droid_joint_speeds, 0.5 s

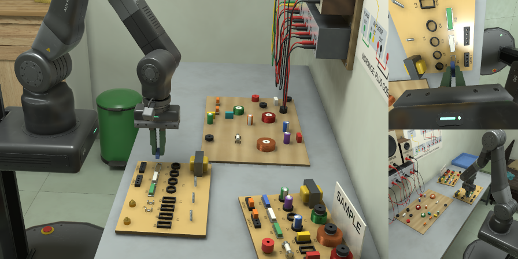R joints 16 33 110 0 36 74, 397 -162 68, 0 0 -100, -100 0 0, 9. Torso joints 405. Base. Camera 565 -1333 735, -6 89 -46, 100 7 1

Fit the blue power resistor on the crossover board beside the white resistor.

[0.02, 0.14, 0.02, 0.01, -0.15, -0.01, 0.95, 0.000, 0.000, 0.000, 0.000]
